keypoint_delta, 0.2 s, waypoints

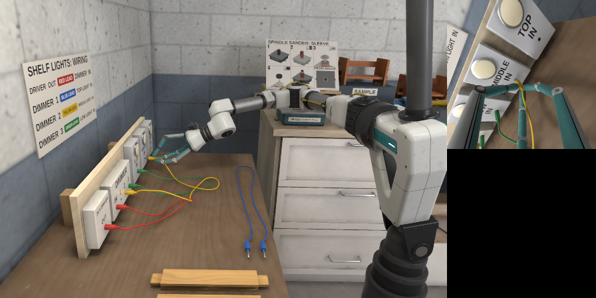R -244 477 1165, -88 47 -2, 47 88 1, 7, tips 0 -14 198, 8 6 199, -3 4 200. Base. Camera 529, 1 35 94, 100 -3 0

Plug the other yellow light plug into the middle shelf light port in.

R478499500502504501495492500t500507499i489493496m511490495 B499500500
